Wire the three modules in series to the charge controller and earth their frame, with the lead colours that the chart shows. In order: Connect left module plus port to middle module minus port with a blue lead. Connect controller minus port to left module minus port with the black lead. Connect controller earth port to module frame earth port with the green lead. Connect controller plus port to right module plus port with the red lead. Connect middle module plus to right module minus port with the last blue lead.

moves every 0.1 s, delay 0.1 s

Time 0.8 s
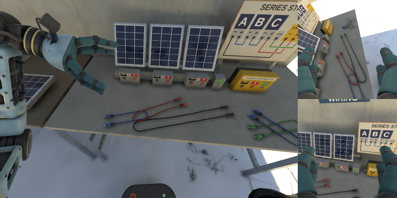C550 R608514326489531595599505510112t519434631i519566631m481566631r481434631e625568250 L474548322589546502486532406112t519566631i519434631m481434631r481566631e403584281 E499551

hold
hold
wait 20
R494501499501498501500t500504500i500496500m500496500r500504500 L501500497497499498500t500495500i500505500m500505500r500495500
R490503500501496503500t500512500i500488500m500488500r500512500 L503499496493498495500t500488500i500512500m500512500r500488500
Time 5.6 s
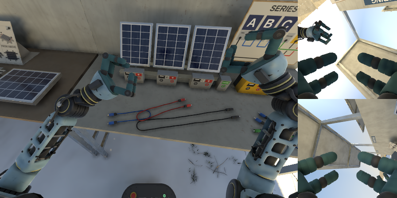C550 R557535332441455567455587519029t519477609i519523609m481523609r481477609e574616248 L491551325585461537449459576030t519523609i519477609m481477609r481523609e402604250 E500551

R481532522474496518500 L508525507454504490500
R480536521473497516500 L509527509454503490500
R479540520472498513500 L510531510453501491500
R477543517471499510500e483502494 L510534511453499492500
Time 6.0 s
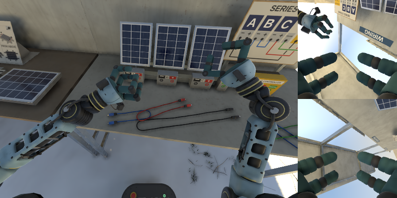C550 R551547341447466577435576489029t519477609i519523609m481523609r481477609e569617244 L494561328583476551451515586030t519523609i519477609m481477609r481523609e389591254 E500551

R475545514471500506500e480502496 L509538510452497493500
R474547510470500504500 L509540508452495494500
R473549506470501501500 L509541503453494495500
R474551502470501499500 L508542499453492497500
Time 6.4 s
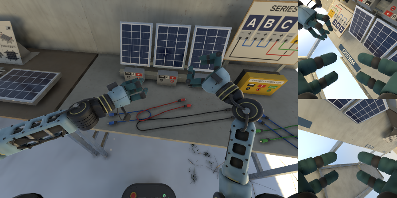C550 R541564347449491585429561464029t519477609i519523609m481523609r481477609e562618242 L498575332579502561452565559030t519523609i519477609m481477609r481523609e385576265 E500551

R474552496470501496500 L507543494453490498500
R475552491470501493500 L506543490453488499500
R476551486470501490500 L503542485455485501500
R478551481471501487500 L500541481456482504500
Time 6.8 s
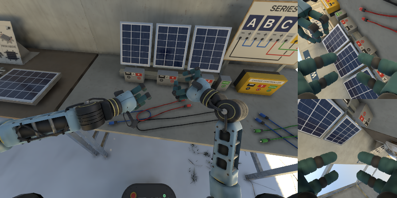C550 R532584346450525583431547445029t519477609i519523609m481523609r481477609e556618240 L500592331571536561451587507030t519523609i519477609m481477609r481523609e388572273 E500551

R481549476471500484500e505500506 L495540476458479507500
R483546473472500481500e543498519 L492538472460476509500
R487543477474501479500e570492536 L490534473465475512500
R493542483478502479500e570485546 L490529477470476513500
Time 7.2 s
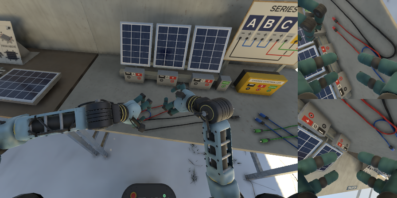C550 R524603337460561569439538431029t519477609i519523609m481523609r481477609e560618241 L497607322552570550451572451030t519523609i519477609m481477609r481523609e394575279 E500551

R499535491483502482500e547483542 L492522485478480512500
R500524495487501487500e525486532 L493516490486485510500
R498515496491500490500e512489523 L494510493491489508500
R498510496494500493500e506492517 L495507494494492506500
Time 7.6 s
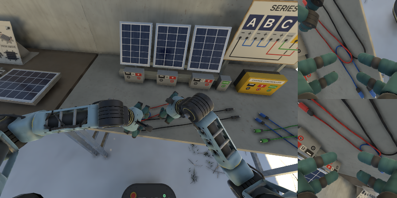C551 R523615333476580555444535425029t519477609i519523609m481523609r481477609e578613255 L493615316530587539457548424030t519523609i519477609m481477609r481523609e401578285 E500551

R499506497496500495500e503496511 L497504496496495504500
hold
hold
hold
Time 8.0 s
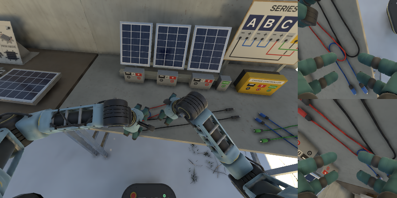C550 R523617333481584551446535423029t519477609i519523609m481523609r481477609e580611259 L492617315524590536460543419030t519523609i519477609m481477609r481523609e404578287 E500551

hold
hold
hold
R500499498 L501500499
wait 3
L500499499
R499500500500499500500
R497501500500496501500
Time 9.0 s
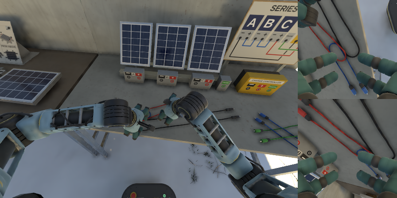C550 R523617332481584551446535423029t519477609i519523609m481523609r481477609e580611259 L492617315524590536460543419030t519523609i519477609m481477609r481523609e404578287 E500551

R493502501500491502500
R490502501500487504500
R486502501500482506500e509495504
R483500502500478508500e512494505
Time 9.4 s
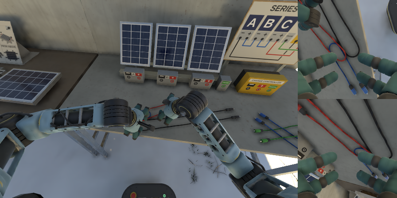C550 R520618333475584549453533418029t519477609i519523609m481523609r481477609e581611260 L492617315524590536460543419030t519523609i519477609m481477609r481523609e404578287 E500551

R481497502501475511500e514492506
R480492503503473515500e515492505
R479485503505473520500e516491505
R480476504507475525500e518490505
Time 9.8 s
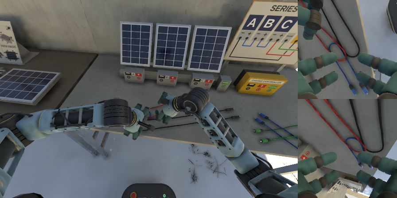C550 R513617334452579539475530408029t519477609i519523609m481523609r481477609e585608262 L492617315524590536460543419030t519523609i519477609m481477609r481523609e404578287 E500551

R481466503507479530500e519488504
R483457502506484535500e520487503
R485450499502490539500e521486501
R487447496495496542500e522486500
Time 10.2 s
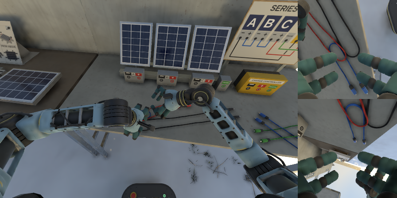C550 R505606335420554526491532406029t519477609i519523609m481523609r481477609e592604263 L492617315524590536460543419030t519523609i519477609m481477609r481523609e404578287 E500551

R489448494485501543500e522486498
R493454494474506543500e522485497
R498463499466509541500e521485496
R502473509462514538500e519484498
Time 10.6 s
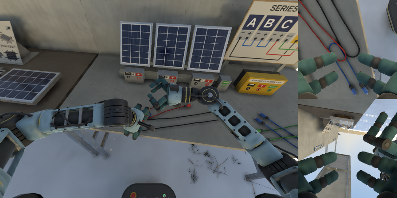C550 R500587333403510521480510403029t519477609i519523609m481523609r481477609e600598263 L492617315524590536460543419030t519523609i519477609m481477609r481523609e404578287 E500551

R505483520464519531500e515483503
R505493531470525520500e511482510
R504505535479529505500e507480518
R502516532488530488500e504477524
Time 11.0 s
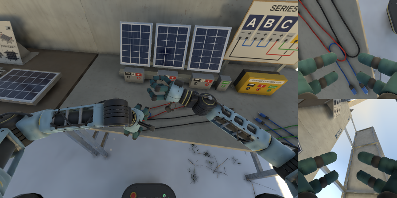C550 R501578340411485543466459416029t519477609i519523609m481523609r481477609e606592264 L492617315524590536460543419030t519523609i519477609m481477609r481523609e404578287 E500551

R502529523493526471500e502474527
R503538510495519458500e500472528
R507545497495510451500e499470526
R513548486494503447500e499470524
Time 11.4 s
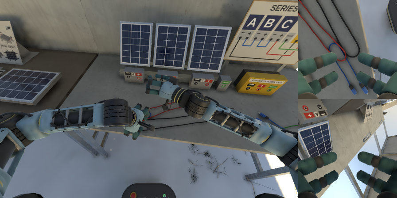C550 R503585350428507569435460435029t519477609i519523609m481523609r481477609e607583273 L492617315524590536460543419030t519523609i519477609m481477609r481523609e404578287 E500551

R520547479492497447500e499471521
R526544474491493449500
R529537471490490454500
R529530471490489460500
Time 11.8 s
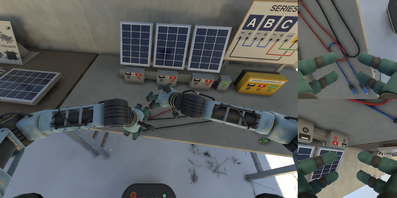C550 R508603346450552569421504439029t519477609i519523609m481523609r481477609e607574280 L492617315524590536460543419030t519523609i519477609m481477609r481523609e404578287 E500551

R527522474490490467500
R523515479491491474500e498485508
R517509485493493482500e498488506
R510504491496496489500e498492505
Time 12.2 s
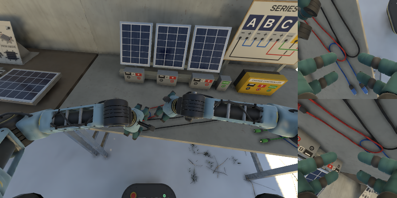C550 R520616335475580555440532426029t519477609i519523609m481523609r481477609e607568283 L492617315524590536460543419030t519523609i519477609m481477609r481523609e404578287 E500551

hold
hold
hold
hold
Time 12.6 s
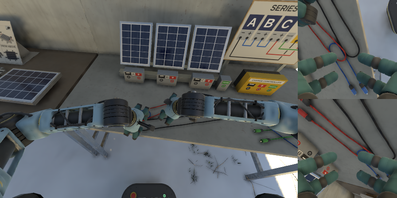C550 R523617332481584551446535423029t519477609i519523609m481523609r481477609e607565284 L492617315524590536460543419030t519523609i519477609m481477609r481523609e404578287 E500551

B502496498
B505489493
B508479486
R504501501 B512470480
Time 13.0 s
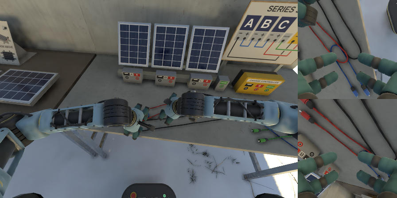C550 R523616333482584551446535423029t519477609i519523609m481523609r481477609e607565285 L493617316524590536460543419030t519523609i519477609m481477609r481523609e405578287 E500551

R505501500 B515461474
B518454469
B520447466
B522442463
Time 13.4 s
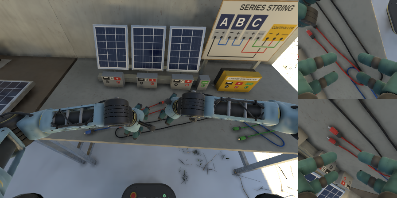C550 R523617333481584551446535423029t519477609i519523609m481523609r481477609e604565284 L493617315524590536460543419030t519523609i519477609m481477609r481523609e401578285 E500551

B523439460
B523437458
B523437458
B523438459
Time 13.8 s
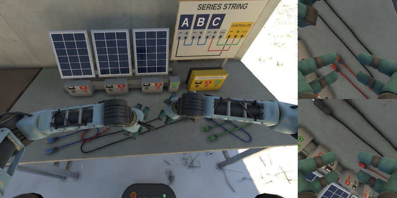C551 R523617332481584551446534423029t519477609i519523609m481523609r481477609e607565284 L492617315524590536460543419030t519523609i519477609m481477609r481523609e404578287 E500551

B523440461
B522443463
B519449467
B517456471
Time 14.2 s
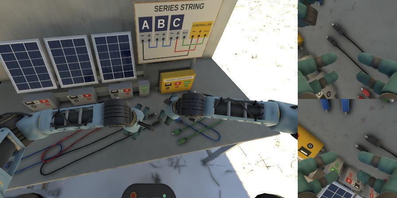C551 R523617332481584551446534423029t519477609i519523609m481523609r481477609e603565284 L492617315524590536459543419030t519523609i519477609m481477609r481523609e400578284 E500551

B514463476
B511472481
B508481487
B504491494
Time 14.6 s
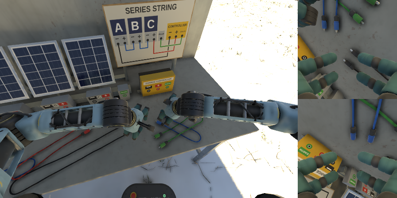C551 R522617332481584551446534423029t519477609i519523609m481523609r481477609e604565284 L492617315523590536459543419030t519523609i519477609m481477609r481523609e401578285 E500551

hold
hold
hold
hold
